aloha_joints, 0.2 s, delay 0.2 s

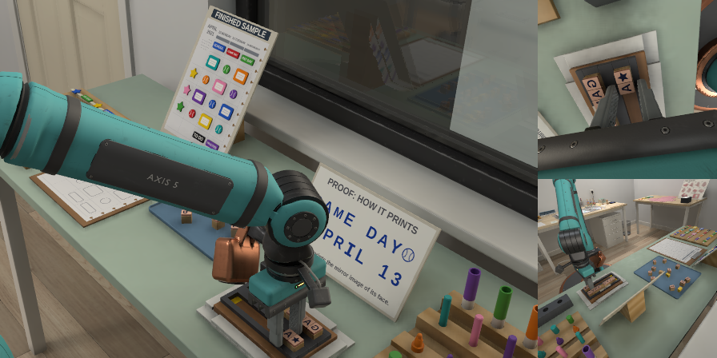R joints 41 -14 132 0 62 -114, 366 -268 784, 0 0 -100, -96 29 0, 29. Camera -314 -647 1536, 72 44 -53, 53 -85 2
[0.720, -0.245, 2.309, -0.002, 1.077, -1.990, 0.26]

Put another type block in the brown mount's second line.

[0.702, -0.263, 2.283, -0.003, 1.122, -1.959, 0.26]
